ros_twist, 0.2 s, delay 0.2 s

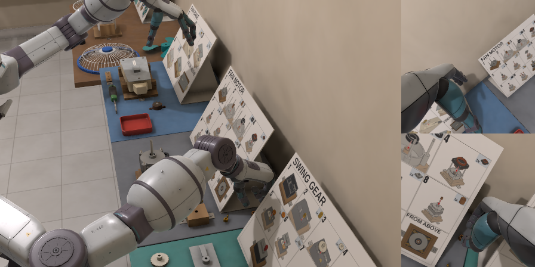R 929 -164 67, 3 9 -100, 98 19 5, 13, tips 22 35 153, 23 81 154, 9 54 93. L 709 397 321, 0 0 -100, -100 0 0, 119, tips 22 14 152, 30 -130 154, 6 -130 154. Camera 737 -1275 1004, 3 84 -54, 100 -5 -2

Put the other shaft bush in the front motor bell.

right_twist: {linear: {x: 0.000, y: 0.005, z: -0.041}, angular: {x: 0.00, y: 0.00, z: 0.00}}
right_gripper: {position: 0.013}
right_thumb: {thumb_x: 0.000, thumb_y: 0.000, thumb_z: 0.000}
right_index: {index_x: 0.000, index_y: 0.000, index_z: 0.000}
right_middle: {middle_x: 0.000, middle_y: 0.000, middle_z: 0.000}
left_twist: {linear: {x: 0.000, y: 0.000, z: 0.000}, angular: {x: 0.00, y: 0.00, z: 0.00}}
left_gripper: {position: 0.119}
left_thumb: {thumb_x: 0.000, thumb_y: 0.000, thumb_z: 0.000}
left_index: {index_x: 0.000, index_y: 0.000, index_z: 0.000}
left_middle: {middle_x: 0.000, middle_y: 0.000, middle_z: 0.000}
